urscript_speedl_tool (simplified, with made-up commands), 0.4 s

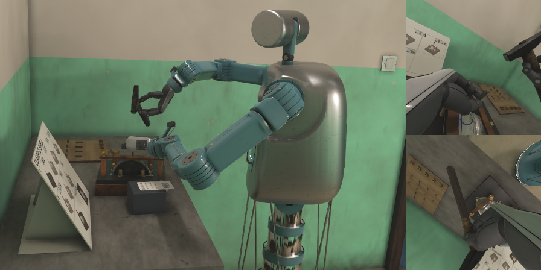R -213 400 1879, -98 14 -12, 14 99 1, 7, tips 22 41 122, 17 67 127, 2 58 126. L -218 531 1798, -22 35 91, 97 9 20, 2, tips 16 -39 124, 23 -56 126, 4 -56 126. Base. Camera 1535, 2 26 97, 100 -6 0

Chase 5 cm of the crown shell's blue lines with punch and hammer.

right: speedl(in_tool([0.001, -0.019, 0.025, -0.09, -0.02, -0.01]), a=5)
right: rq_move(255)
right: set_thumb([0.004, -0.002, 0.002])
right: set_index([0.000, 0.000, 0.000])
right: set_middle([0.001, -0.001, -0.002])
left: speedl(in_tool([0.006, -0.025, 0.004, -0.01, -0.03, -0.19]), a=5)
left: rq_move(255)
left: set_thumb([0.000, 0.000, 0.000])
left: set_index([0.000, 0.000, 0.000])
left: set_middle([0.000, 0.000, 0.000])
set_base([0.000, 0.000, 0.000])
